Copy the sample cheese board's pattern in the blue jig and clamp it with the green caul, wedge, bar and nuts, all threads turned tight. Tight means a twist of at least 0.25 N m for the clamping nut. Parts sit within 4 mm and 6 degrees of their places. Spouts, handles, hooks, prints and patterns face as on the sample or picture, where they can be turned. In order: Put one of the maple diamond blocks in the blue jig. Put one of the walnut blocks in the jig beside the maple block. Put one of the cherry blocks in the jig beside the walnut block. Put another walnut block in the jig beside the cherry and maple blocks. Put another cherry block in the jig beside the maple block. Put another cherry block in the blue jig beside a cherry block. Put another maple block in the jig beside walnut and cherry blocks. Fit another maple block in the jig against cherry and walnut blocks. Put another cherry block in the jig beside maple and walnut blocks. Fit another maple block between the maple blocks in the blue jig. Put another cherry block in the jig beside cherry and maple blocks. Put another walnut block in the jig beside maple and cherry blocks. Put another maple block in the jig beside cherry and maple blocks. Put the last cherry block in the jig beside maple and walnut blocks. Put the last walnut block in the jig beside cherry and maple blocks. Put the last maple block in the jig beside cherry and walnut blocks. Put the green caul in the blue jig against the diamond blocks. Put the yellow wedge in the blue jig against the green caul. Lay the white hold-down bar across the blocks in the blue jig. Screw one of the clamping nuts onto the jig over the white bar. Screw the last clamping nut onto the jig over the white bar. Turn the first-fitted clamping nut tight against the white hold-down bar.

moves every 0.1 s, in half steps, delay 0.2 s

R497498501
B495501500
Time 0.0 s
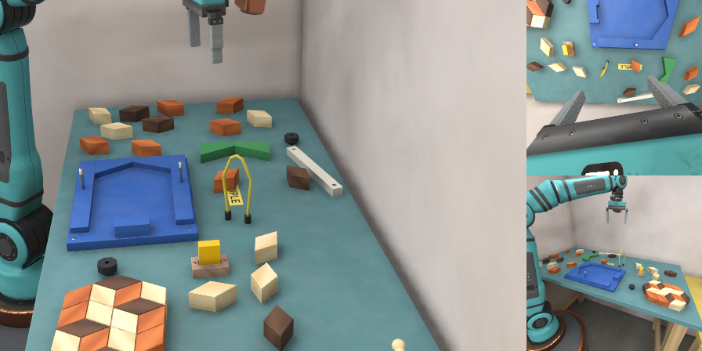C527 R470607588500600500459500591110

B484503500
B468506500
R491494500 B453509500
B443511501
B439511501
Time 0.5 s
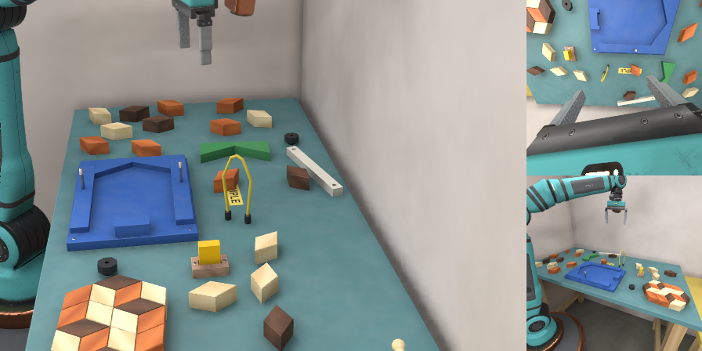C527 R460607585500600500459500591110

B442510500
B451509500
B465507500
B481504500
hold
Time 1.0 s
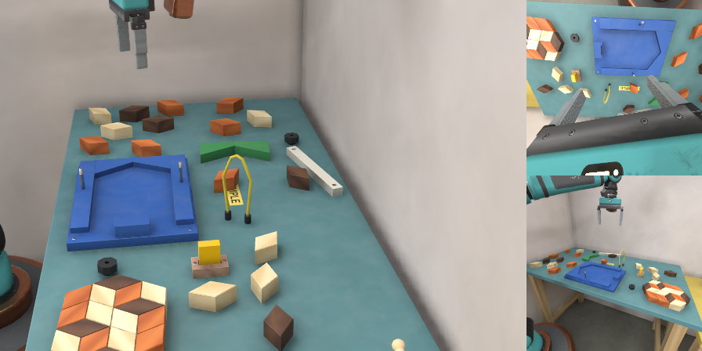C527 R435606579500600500459500591110

hold
hold
hold
hold
hold
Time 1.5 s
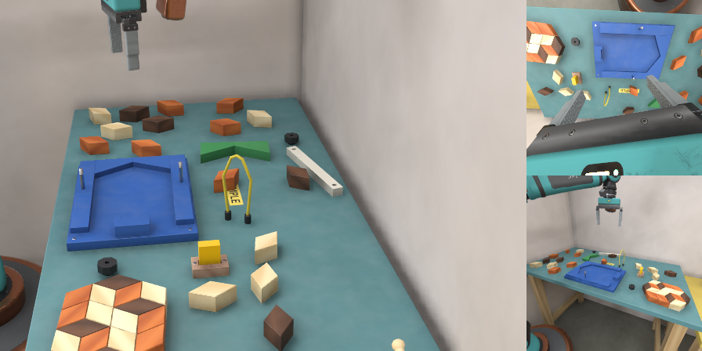C527 R433607579500600500459500591110

hold
R509516480500498500500
R524538456500494500500
R546566422500490500500
R560588398500486500460
R568602384500484500460
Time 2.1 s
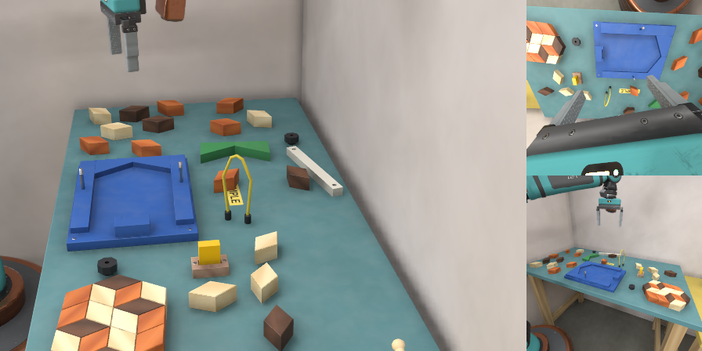C527 R434608577500600500458500591110

R572608377500482500460
R571612377498482499473
R571614377498482499500
R569616378498484499500
R570618379498484499500
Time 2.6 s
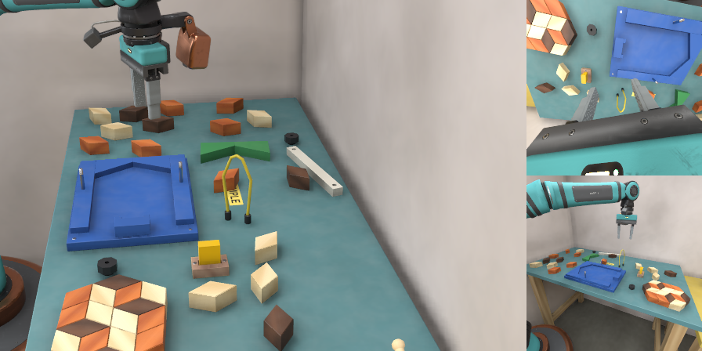C527 R448629554499600500448499586060

R570620381498484499500
R570620383498484499500
R568622384498484499500
R567624386500484500500
R566622389500484500500
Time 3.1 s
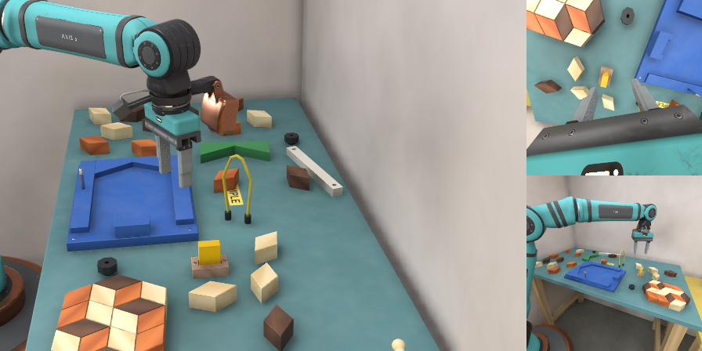C527 R461650533500600500440500580060

R561614395501484498500
R549594413500488497500
R537572434498490499500
R524546456
R513526474
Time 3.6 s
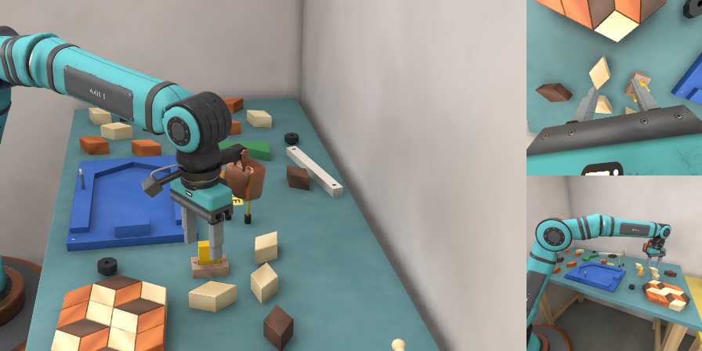C527 R473673512500600501432499574060

R507512487
hold
hold
hold
hold
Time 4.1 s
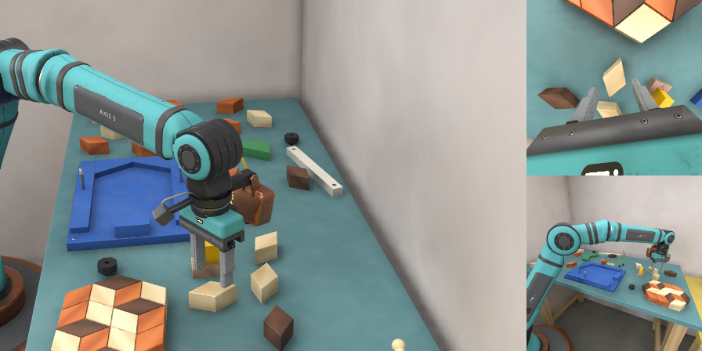C527 R477679507500600500431500572060

hold
R496496502
R494494503
hold
R496494502
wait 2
R497516503
R496536504501498499500
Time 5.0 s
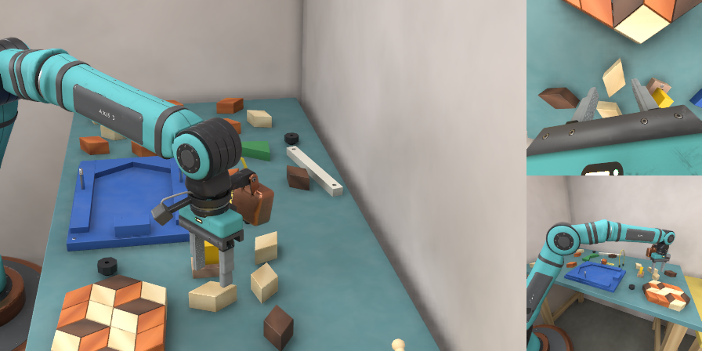C527 R476679507500600500431500572060

R496550504
R497548503
R499532501
R499516501
hold
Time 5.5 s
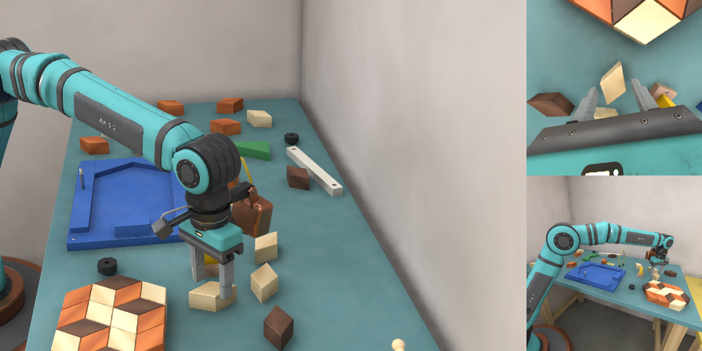C527 R476686507500600500430500571060

R496500501499500499470
hold
hold
R499496501
hold
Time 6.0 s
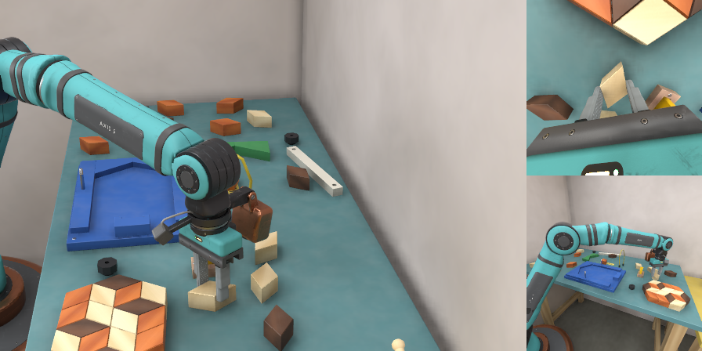C527 R476688507501600500430500571041

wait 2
R494468509500504500500
R490440521500508500500
R479408553500516500500
R470392584500524500500
R460398618500532500500
R454410640500538500500
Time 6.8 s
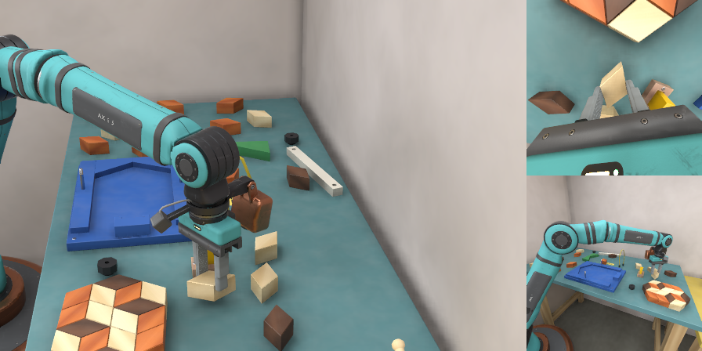C527 R475682510501600500432501574041

R449432656502544501500
R444450662502546501500
R444464665503548499500
R444470667501548498500
R444476668501548498500
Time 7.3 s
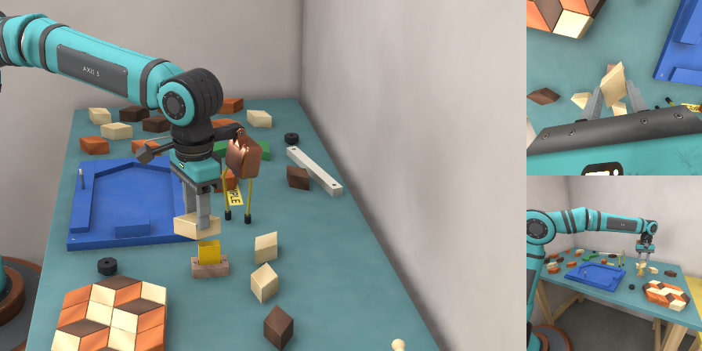C527 R467665537500600499455500589041

R442480671500548500500
R442486670502548501500
R441490671502548500500
R441494670502548500500
R442498668502548500500
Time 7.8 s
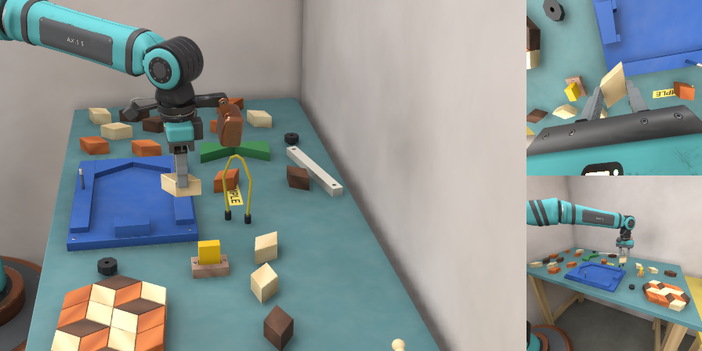C527 R457662566500600499482501598041

R443504669502550500500
R444510667502548500500
R446522659502546500500
R452534642500540500500
R462540612500532500500
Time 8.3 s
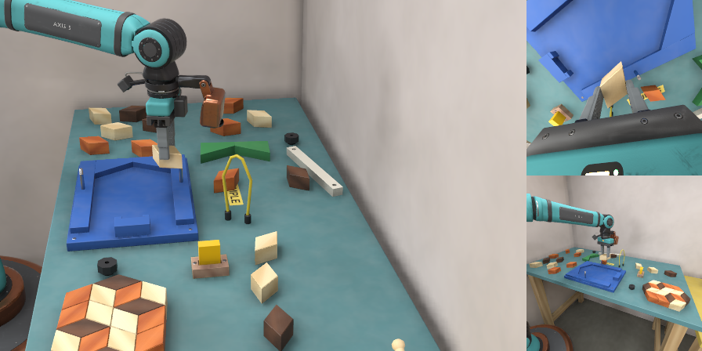C527 R447662598500600500514500599041

R472540582502524499500
R482530552502516499500
R487518530
R493508515
hold
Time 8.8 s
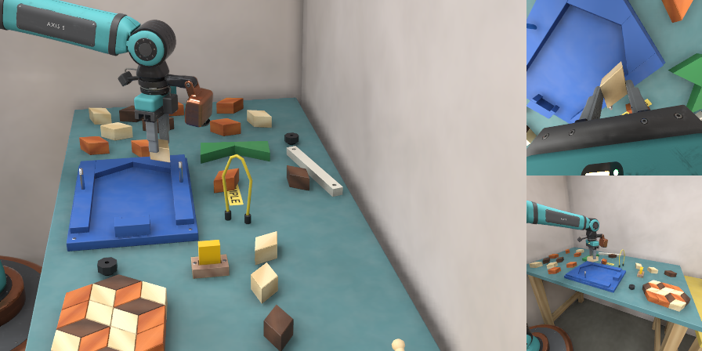C527 R440669619500600500534500594041

hold
hold
R498518501
R498538501499502498500
R498554501
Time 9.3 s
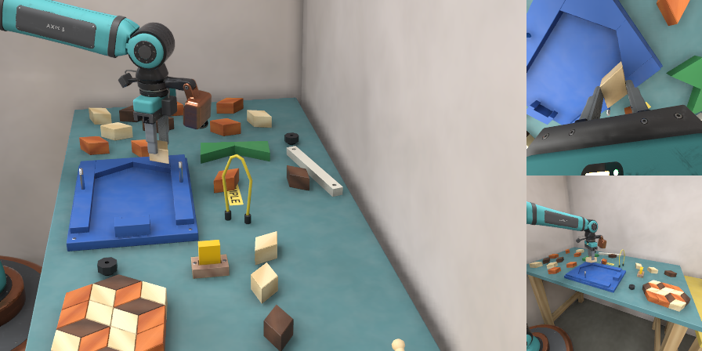C527 R440671621500600500536500593041

R498558501
R501548504
R502538506
R504524505
R501514504
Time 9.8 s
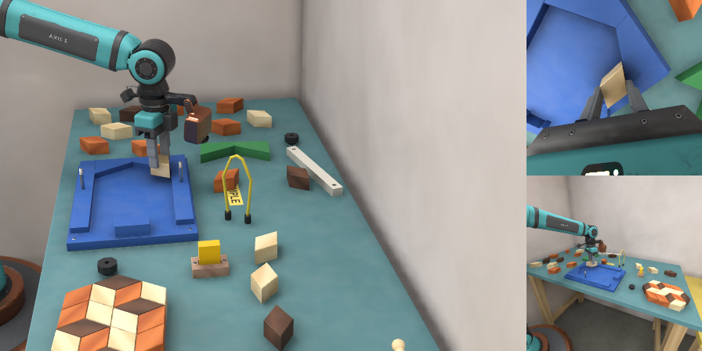C527 R440681621501600500537500593041

hold
R499502503500500500510
R498500501500500500506
R498500501
hold
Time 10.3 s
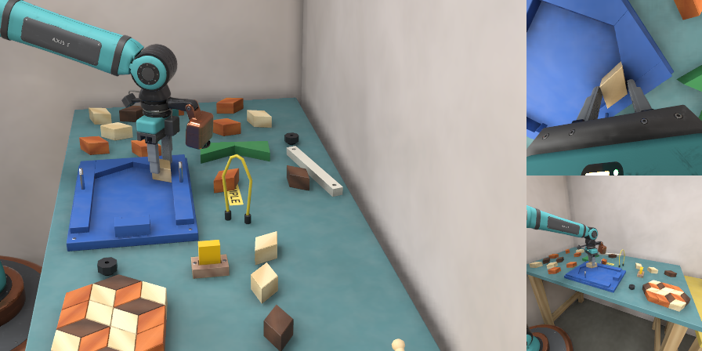C527 R440683621500600499537500593047

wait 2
R498468501
R497440508
R491418542
R485418586
R476440630
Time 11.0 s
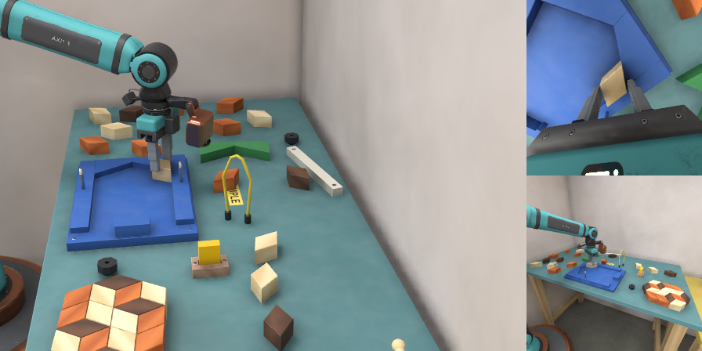C527 R440679622500600499537500593047

R473464655500500500513
R470488669
R470502673
R469512676502502499500
R469518676
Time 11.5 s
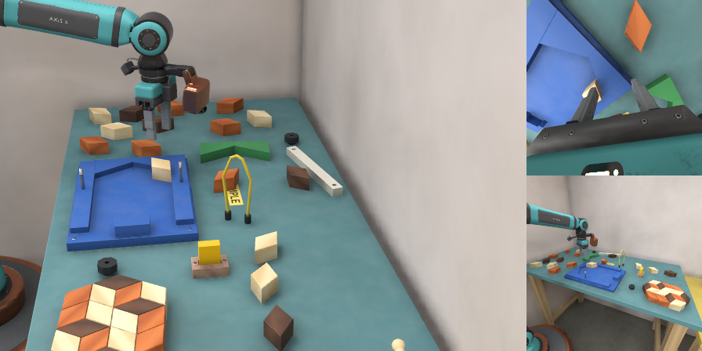C527 R437670646500600499537501593060

R470524678
R470530676
R471534667
R472534654
R478528626
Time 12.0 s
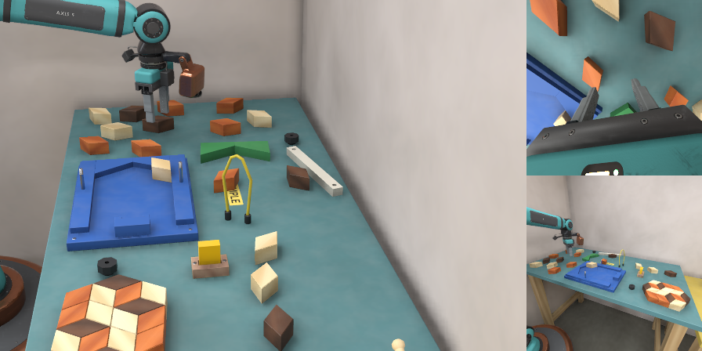C527 R431674679501600499538501593060

R482522598
R489514563
R492508538
R495504519
hold
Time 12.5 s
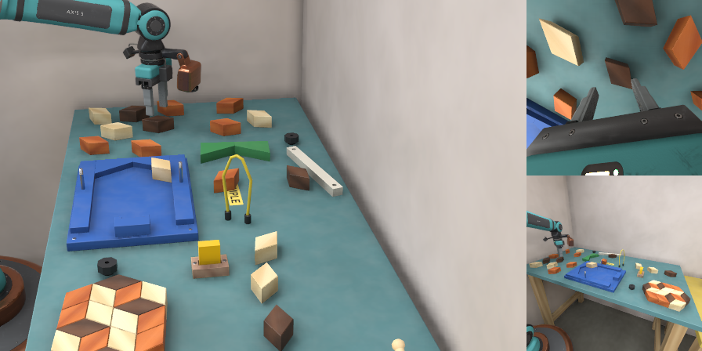C527 R428679700501600499538501593060

R499500503
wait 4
R499498498
hold
hold
R500520496501502502500
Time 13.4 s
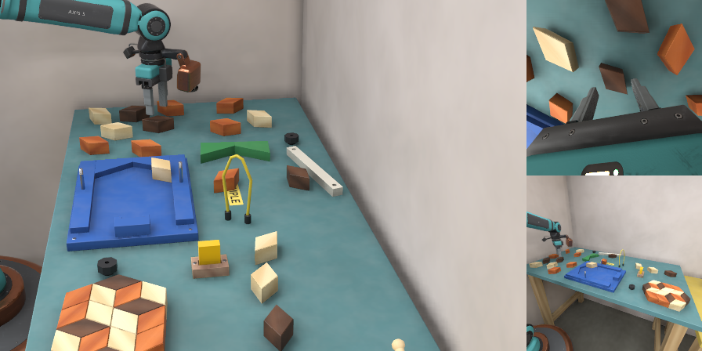C527 R428679702501600500538500593060

R500538496
R500552496
R501550497
R499534498
hold
hold
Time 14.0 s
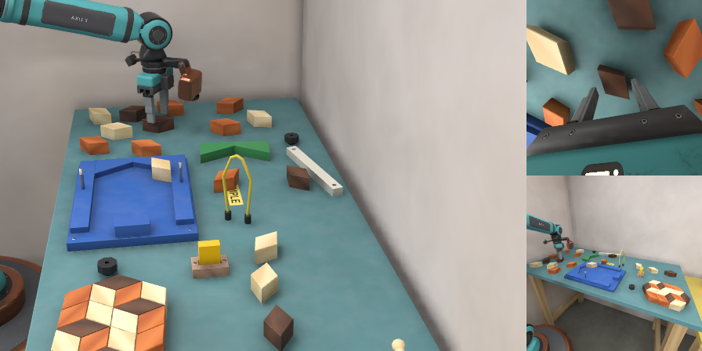C527 R428686701500600500538500592060

R498500501502500499470
hold
hold
hold
hold
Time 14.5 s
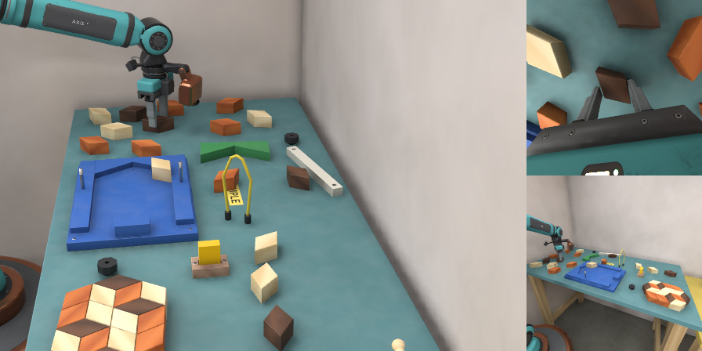C527 R428688701500600500538500592041

hold
R498474484
R495450463
R493434421
R489430381
R489438349497498499500
R488446332
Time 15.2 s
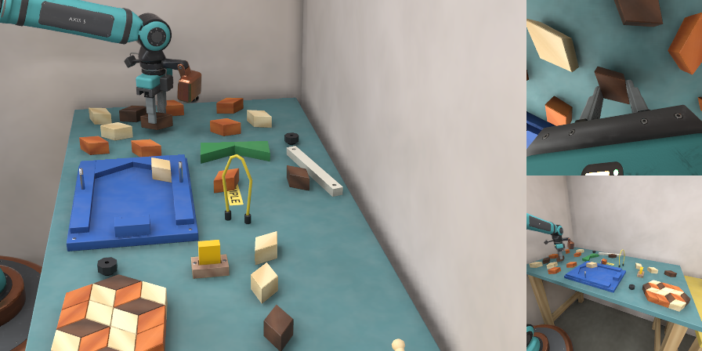C527 R428683697500600501538499592041

R488456325497498499500
R487464321
R487474320
R484482319498498501500
R485490325
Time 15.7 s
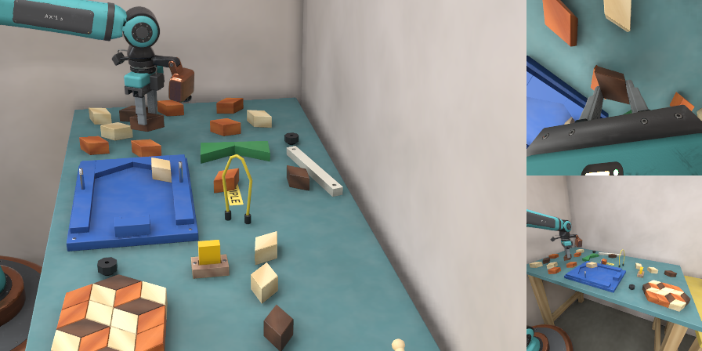C527 R426674667500600501538499593041

R485494336497498499500
R489496364497498499500
R490498394
R493498429
R496498457
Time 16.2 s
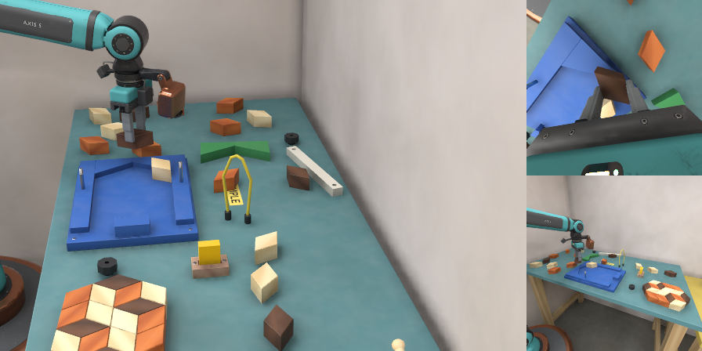C527 R424671636500600501537499593041

hold
hold
hold
hold
hold
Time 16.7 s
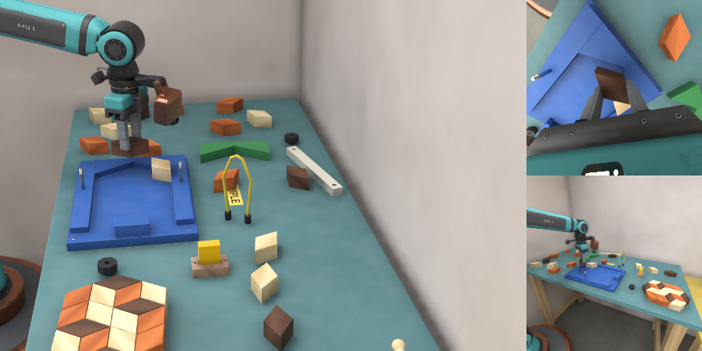C527 R423671626500600500536500593041

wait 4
R497518503
R497536503
R497552503
R499556503
R500548504
R499538509
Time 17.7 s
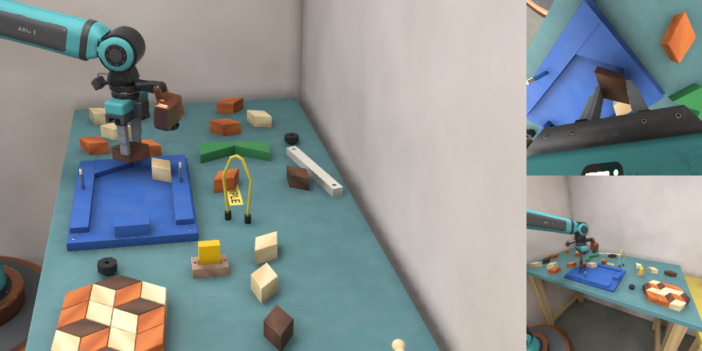C527 R423677627500600500536500593041

R499524509
R498514507
R499506503500498500500
R498500501500498500510
R498500501500500500506
